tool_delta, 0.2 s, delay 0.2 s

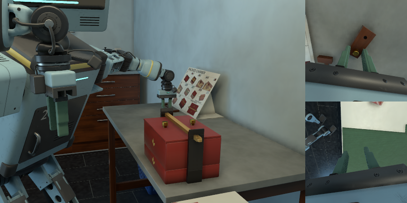R -196 188 582, 1 100 0, 59 -1 -81, 41. L 88 437 1727, 0 100 -1, -96 -1 -28, 30. Base. Camera 479, 0 22 98, 100 -1 0

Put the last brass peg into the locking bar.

L500500500500500500470 B500500500
